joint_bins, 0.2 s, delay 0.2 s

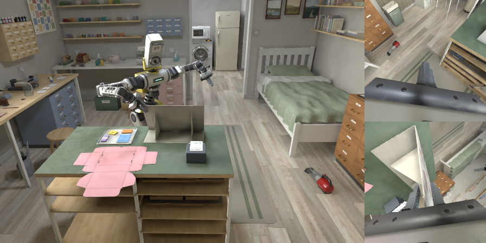R joints 130 81 -121 83 -41 84 -27, 435 -388 1050, 23 69 -69, -55 67 49, 28. L joints 139 86 -119 134 -107 72 -150, 429 321 1055, 71 0 -71, -24 -94 -24, 0. Torso joints 358. Base. Camera 1763 -1339 1704, -65 63 -42, 71 71 -3

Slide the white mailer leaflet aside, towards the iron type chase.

128 128 128 128 128 128 128 48 128 128 128 128 128 128 128 0 128 128 128 128
